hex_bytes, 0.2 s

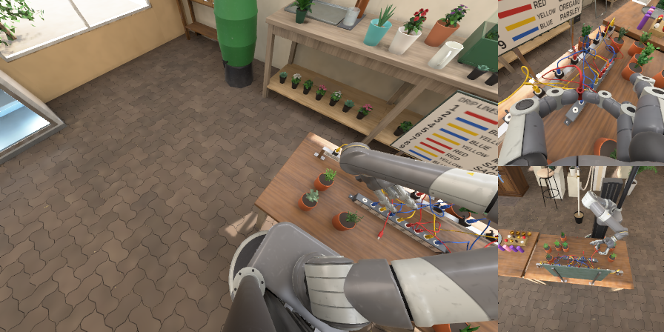R 571 614 257, 82 57 -9, -7 -6 -100, 6, tips 0 -17 159, 30 95 176, 0 12 161, -30 95 176. Base. Head 35 61. Camera 858, 0 87 49, 100 0 0

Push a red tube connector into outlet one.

6667D19328027F6818FFF800800800800800800800800800800800800800800800800800
